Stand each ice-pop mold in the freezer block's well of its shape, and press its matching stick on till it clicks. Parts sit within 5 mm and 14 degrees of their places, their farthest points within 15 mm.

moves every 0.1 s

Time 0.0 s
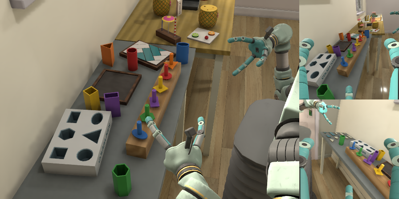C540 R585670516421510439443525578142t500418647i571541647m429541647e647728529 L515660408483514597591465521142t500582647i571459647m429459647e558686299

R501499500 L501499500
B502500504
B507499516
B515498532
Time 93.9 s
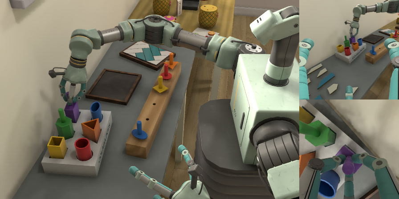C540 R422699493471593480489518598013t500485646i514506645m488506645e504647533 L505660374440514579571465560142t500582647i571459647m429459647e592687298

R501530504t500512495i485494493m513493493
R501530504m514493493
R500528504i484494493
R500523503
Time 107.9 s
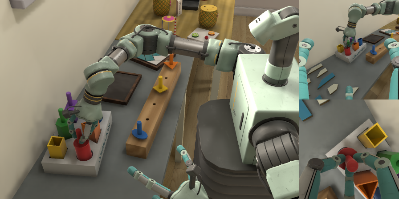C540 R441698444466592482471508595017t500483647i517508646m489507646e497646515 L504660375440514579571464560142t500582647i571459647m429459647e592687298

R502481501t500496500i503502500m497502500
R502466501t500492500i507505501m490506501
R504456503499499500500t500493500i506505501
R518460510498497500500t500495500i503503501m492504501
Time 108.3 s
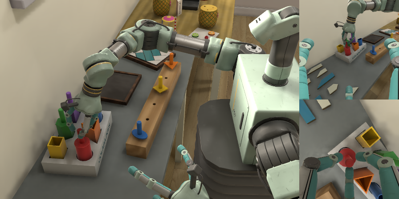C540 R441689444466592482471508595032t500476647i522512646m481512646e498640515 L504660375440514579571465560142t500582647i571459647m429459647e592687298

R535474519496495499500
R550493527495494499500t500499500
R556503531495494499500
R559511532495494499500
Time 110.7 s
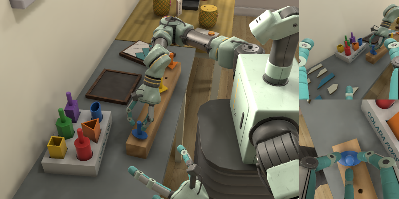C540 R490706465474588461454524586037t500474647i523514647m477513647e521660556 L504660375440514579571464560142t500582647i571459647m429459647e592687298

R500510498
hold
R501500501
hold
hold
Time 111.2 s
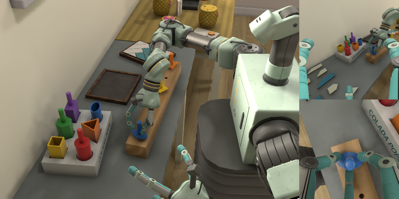C540 R489709465474588461454524586037t500474647i523514647m477513647e520662556 L504660375440514579571464560142t500582647i571459647m429459647e592687298

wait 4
R500499501t500505500i496497500m505497500
hold
R500500501t500505500i496497500
Rt500505500i495497500m505497500
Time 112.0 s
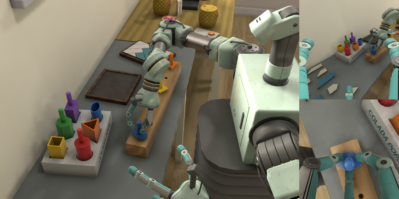C540 R489709465474588461454524586028t500478647i520511647m481511647e520662556 L504660375440514579571465560142t500582647i571459647m429459647e592687298

R501499501500500501500t500505500i495497500m505497500
Rt500505500i495497500m505497500
Rt500505500i495497500m505497500
Rt500505500i495497500m505497500
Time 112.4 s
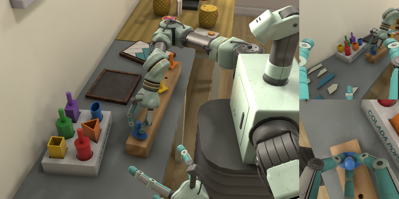C540 R489709465473588461454524586018t500483647i515508647m486509648e520662556 L504660375440514579571465560142t500582647i571459647m429459647e592687298

Rt500502499i497498498m504497498
Rt500507496i491495494m510494494
R501494501t500512493i485491490m516491489
R501487501t500513493i483491490m517490489
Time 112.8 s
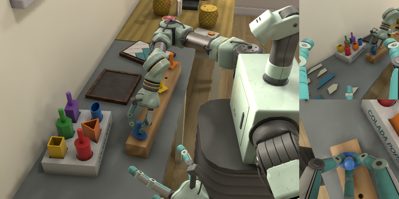C540 R489709465473588461454524586014t500484646i513507646m487508647e520661556 L504660375440514579571465560142t500582647i571459647m429459647e592687298

R501474500500500500500i484491491
R501466500t500510495i487492493m514492492
R501459500t500508496i489494494m511493493
R501459501500502500500m511493494
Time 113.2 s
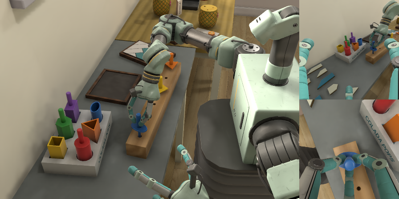C540 R489699465473588462454524586014t500485646i513507646m487508646e520655556 L504660375440514579571465560142t500582647i571459647m429459647e592687298

R498461502500508500500
R493466505500514499500
R485474509501518498500
R478482514501520498500
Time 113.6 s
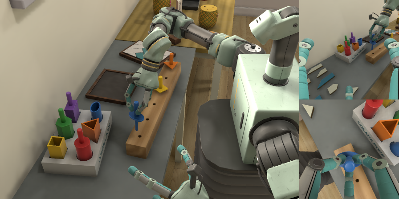C540 R486687466469589466466524591014t500485646i513508646m487507647e519647554 L504660375440514579571465560142t500582647i571459647m429459647e592687298

R472488518501521499500
R468490520501522499500
R467491521501522499500i490493494
R466491521501522499500
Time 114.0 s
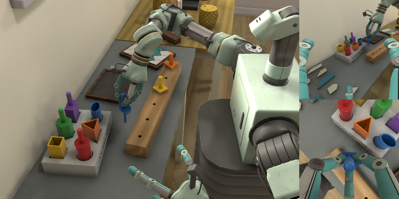C540 R475683473463590476492523597014t500485646i513508646m487507647e518643553 L504660375440514579571465560142t500582647i571459647m429459647e592687298

R467491521501521499500
R466491520501521499500
R466490521501521499500
R466491520501522498500
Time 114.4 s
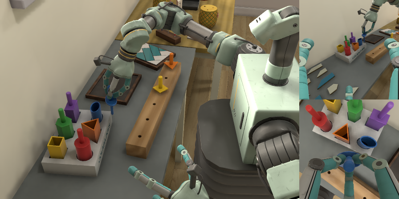C540 R463680480460591487518522596014t500485646i513508646m487507647e516640550 L504660375440514579571465560142t500582647i571459647m429459647e592687298

R466490521501522499500
R468491520501521499500
R472493518501520499500
R477497515501518499500i491493495m512494493
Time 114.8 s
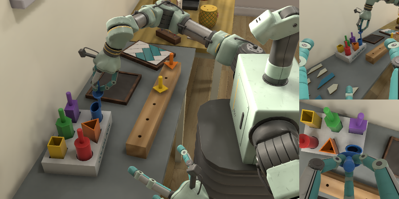C540 R451678487460592498542520588014t500485646i513508646m487507647e513637546 L504660375440514579571464560142t500582647i571459647m429459647e592687298

R485501510500514500500
R491504506500509500500
R497504503500505500500
hold
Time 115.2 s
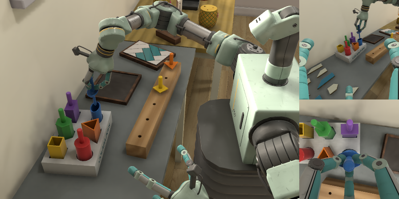C540 R446679490461592503554520582014t500485646i513507646m488508646e512637543 L504660375440514579571464560142t500582647i571459647m429459647e592687298

hold
hold
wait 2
R502503502500499502500
R503509502500499504500
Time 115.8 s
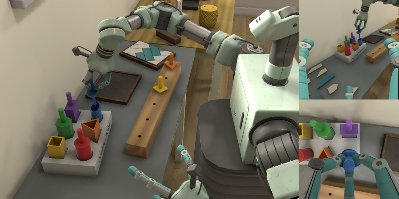C540 R446679490461592504554520582014t500485646i513507646m488508646e512637543 L504660375440514579571464560142t500582647i571459647m429459647e592687298

R503519502
R503528501
R502533501m511493494
R501533501
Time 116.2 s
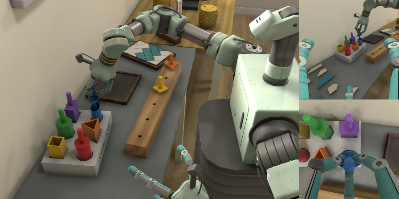C540 R447688490458591504553521582014t500485646i513507646m488508646e512643545 L504660375440514579571465560142t500582647i571459647m429459647e592687298

R501526501
R502520501
R502515501
R502515501
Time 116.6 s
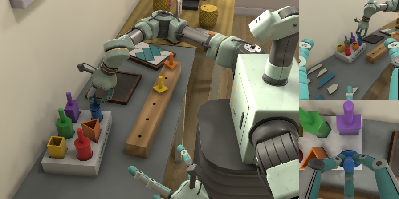C540 R446697490458591504553521582014t500484646i513507646m487507646e512648546 L504660375440514579571465560142t500582647i571459647m429459647e592687298

R502517501
R502519502
R502524502t500510496i488493494m511493494
R502527502t500512495i485494493m513492493
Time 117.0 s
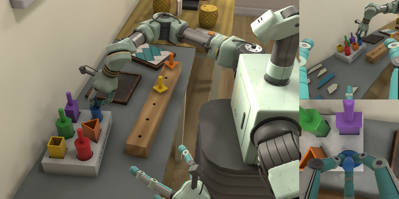C540 R447699490456590503552523582014t500483646i515505645m489506645e512650546 L505660374440514579571465560142t500582647i571459647m429459647e592687298

R501526502t500513494i483493491m514492492
hold
R500518502t500514494i481495492
R500512502
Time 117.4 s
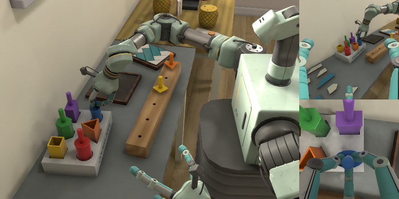C540 R447700490455589503552524582013t500483646i517503644m491505643e512651547 L505660375440514579571465560142t500582647i571459647m429459647e592686297

R499506502
R499502502
R500502501
hold
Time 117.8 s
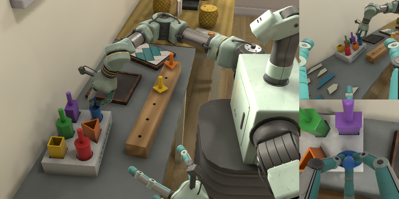C540 R446699490457590503553522582013t500484646i516505645m490506644e512650546 L504660375440514579571464560142t500582647i571459647m429459647e592686297

R502503501
hold
hold
hold
R500500501t500510496i486494494m510494494
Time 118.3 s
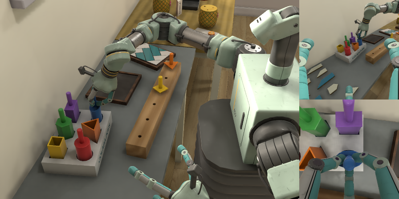C540 R447699490458590504553522582013t500484646i516505645m490506644e512650546 L505660375440514579571465560142t500582647i571459647m429459647e592687298

R501497501t500503498i495498498m504498498
R501496501t500499500i501500500m499500500
R501495501t500498500i502501500m498501500
R501490501t500497500i503502500m497502500
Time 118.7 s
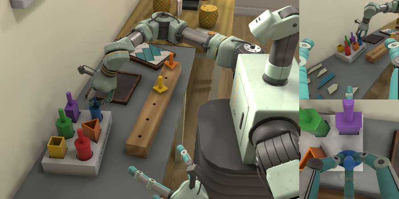C540 R446699491458591504553521582018t500482647i518506646m489506645e512649546 L504660375440514579571464560142t500582647i571459647m429459647e592687298

R502483501t500496500i503502500m496502500
R502470501t500492499i506506500m491506501
R503459502t500494500i504505501m491505502
R511458511500501501500i503504501m492505502
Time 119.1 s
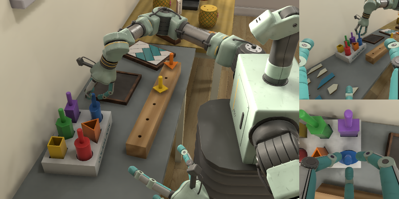C540 R447688491458591504553521582033t500474646i523511646m481511646e512644546 L504660375440514579571465560142t500582647i571459647m429459647e592687298

R522466523500502501500i501502501
R533482536500503501500t500499500
R540494544500503500500i500501500
R544503547500503500500
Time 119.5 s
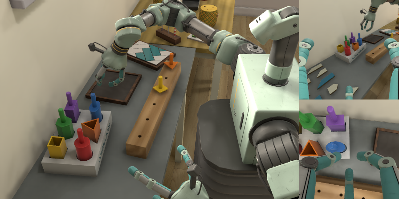C540 R458682503457590505555522580036t500473646i523513647m478513647e521639555 L505660375440514579571465560142t500582647i571459647m429459647e592687298

R545504547500503500500m499500500
R544505546500503500500
R544504546500503500500
R544505547500503500500
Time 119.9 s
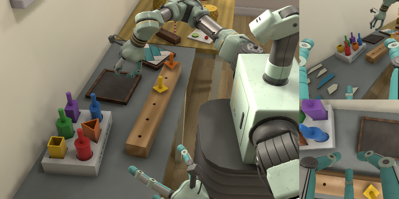C540 R473684519457590507558522578037t500473646i523513647m477513647e538643569 L504660375440514579571465560142t500582647i571459647m429459647e592687298

R545504547500503501500
R545505547
R544504546501503500500
R544504546501503500500
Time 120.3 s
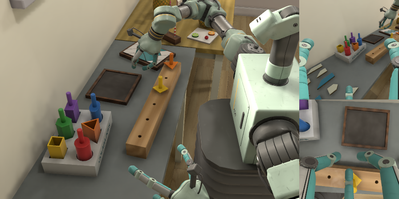C540 R489686536456589508560523576037t500473646i523513647m477513647e560648579 L505660375440514579571465560142t500582647i571459647m429459647e592687298

R544504546501503500500
R544505546500503500500
R544505546500503500500
R544505546500503501500
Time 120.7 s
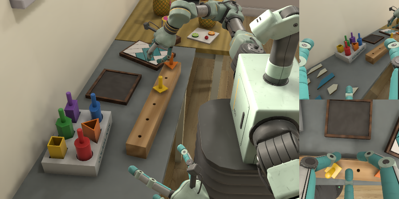C540 R504688552456589510563523574037t500473646i523513647m477513647e584654583 L505660375440514579571465560142t500582647i571459647m429459647e592687298

R544504546501503501500
R545504546e561520490
R544504545501503500500
R541505542500503500500
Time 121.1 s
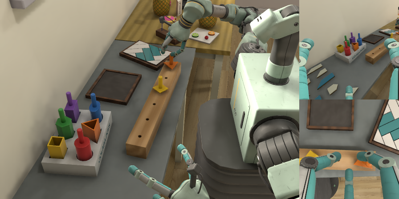C540 R519690568455589512565523572037t500473646i523513647m477513647e606661580 L505660375440514579571465560142t500582647i571459647m429459647e592686298

R537507538500503500500
R527508528
R517509517
R508506507500501500500
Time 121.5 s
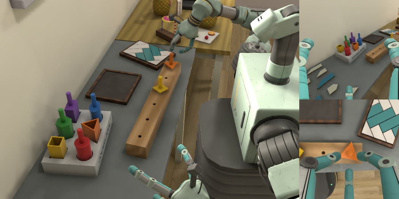C540 R528693578455589513566523571037t500473646i523513647m477513647e619664576 L505660375440514579571465560142t500582647i571459647m429459647e592686298

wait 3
R501499499
hold
hold
R501499499
hold
hold
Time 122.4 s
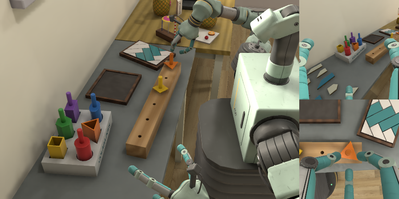C540 R528694578456589513567523571037t500473646i523513647m477513647e620665575 L504660375440514579571465560142t500582647i571459647m429459647e592686298

R499504499
R497510498501500501500e499506500
R495519499e498509500
R494524500
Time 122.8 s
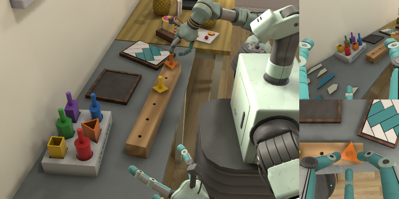C540 R527697578455588513567523571037t500473646i523513647m477513647e620666575 L504660375440514579571465560142t500582647i571459647m429459647e592687297

R493526502500501501500
R493525502
R494522502
R496517501
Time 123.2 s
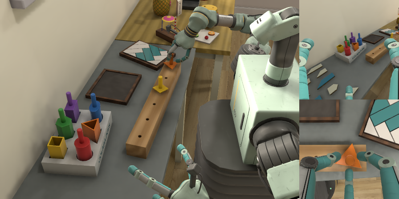C540 R524706578455588514567524570037t500473646i523513647m477513647e620668575 L504660375440514579571465560142t500582647i571459647m429459647e592687297

R498510500
hold
hold
hold
R502499501t500504500i496498500m504498500
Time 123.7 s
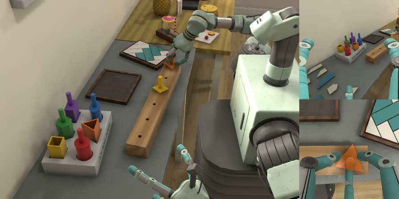C540 R524709578455588514567524570037t500473646i523513647m477513647e619668575 L504660375440514579571465560142t500582647i571459647m429459647e592687297

Rt500505500m505497500
R502500501500500499500i496498500
Rt500505500i496498500m505497500
R501499500t500505500i496498500m505497500
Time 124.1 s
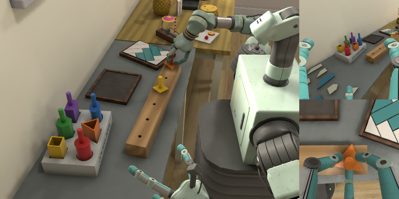C540 R524710579455588514567523570027t500479646i519511647m482510647e619668575 L504660375440514579571465560142t500582647i571459647m429459647e592687297

Ri496498500m505497500
Rt500505500i496497500m505497500
Rt500505500i496497500m505497500
Rt500502500i496497500m503498499
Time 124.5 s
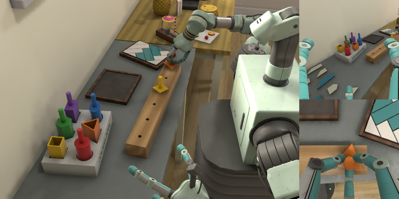C540 R524709579455588514567523570017t500484647i515508647m486508648e619668575 L504660375440514579571465560142t500582647i571459647m429459647e592687297

R501498500t500503498i495498497m505497497
R501492500t500508496i489494494m511494493
R501484500t500513493i484491490m517491489
R501472499t500511495i487492493m514492492e496497502
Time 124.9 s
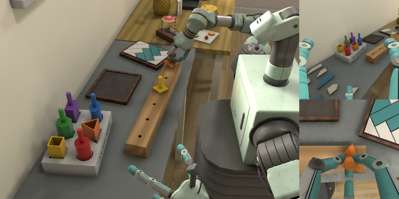C540 R524706579456589514567523570014t500485646i513508646m488507646e619667576 L504660375440514579571465560142t500582647i571459647m429459647e592687297

R501463499e493495503
R500455500500499501500e491492504
R500454499e488487505
R495452491500497500500e480485508
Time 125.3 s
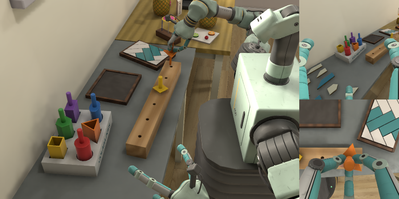C540 R524692579455588513567524571014t500485646i513508646m488507646e616665577 L504660375440514579571464560142t500582647i571459647m429459647e592686298

R488454480500496499500t500511495i487491492m514492492e469483511
R477466465500495499500t500509496i489493494m512494494e459484513
R469481454500495499500t500508496i490493494m511494494
R464492447500495499500
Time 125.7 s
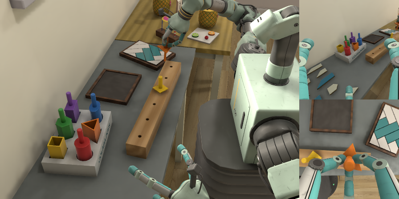C540 R515681566455589511563523575014t500485646i513508646m488507646e603659581 L504660375440514579571465560142t500582647i571459647m429459647e592687298

R463495445500495500500
R464496444500495500500
R464497444499495500500
R464496444499495499500
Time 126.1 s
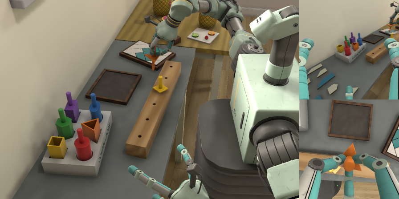C540 R502680547455589508558522578014t500484646i513508646m488507646e582653583 L504660375440514579571465560142t500582647i571459647m429459647e592687298

R464496445499496499500
R464496445500496500500e431482485
R463497445500495500500e434481481
R463496445500495500500e435484477
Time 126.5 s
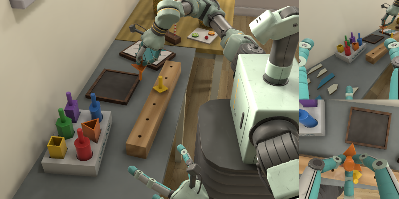C540 R488679527456590505554522581014t500484646i513508646m488507646e558646578 L504660375440514579571465560142t500582647i571459647m429459647e592687298

R464496445500495500500e436486472
R464496445499495500500
R464497445499495500500
R464497445499495499500
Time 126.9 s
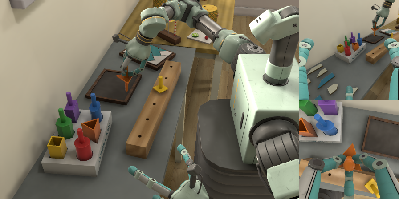C540 R475678508457590502549522584014t500484646i513508646m488507646e536642568 L504660375440514579571465560142t500582647i571459647m429459647e592687298

R464497445500495500500i491492494
R463496445500495500500
R463496445500495500500
R464496446500495500500
